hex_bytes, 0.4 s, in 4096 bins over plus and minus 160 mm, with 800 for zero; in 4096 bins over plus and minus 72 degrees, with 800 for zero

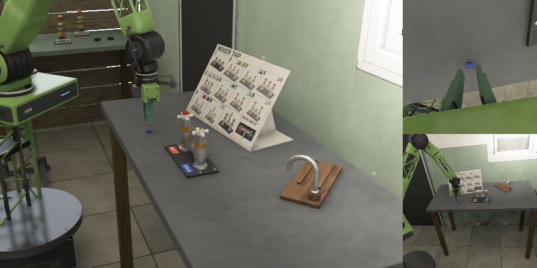R -163 585 1421, 0 100 0, 35 0 -94, 25. Base. Camera 616, 0 40 92, 100 0 0

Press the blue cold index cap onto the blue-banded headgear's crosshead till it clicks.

7FF7FF89A800800800C1C800800800
